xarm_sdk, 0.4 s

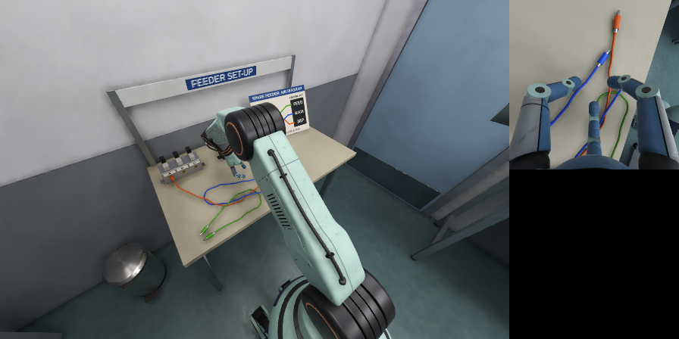R 537 -144 85, -20 -44 -88, -97 19 12, 46, tips 0 -31 147, 27 15 146, -27 15 147. Base. Camera 38 163 682, 57 -41 -71, -58 -81 0
arm.set_servo_cartesian([536.8, -143.6, 85.3, 171.9, -27.9, -97.4])
arm.set_gripper_position(276)
arm.move_thumb(0.0, -30.9, 146.6)
arm.move_index(27.2, 15.2, 146.3)
arm.move_middle(-27.2, 15.4, 147.1)
base.move(0.0, 0.0, 0.0)

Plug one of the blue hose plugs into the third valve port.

arm.set_servo_cartesian([519.8, -187.6, 60.0, 171.7, -30.7, -112.0])
arm.move_thumb(0.0, -30.8, 146.3)
arm.move_index(27.0, 15.0, 146.2)
arm.move_middle(-27.1, 15.4, 147.2)
base.move(0.1, 0.0, 0.0)
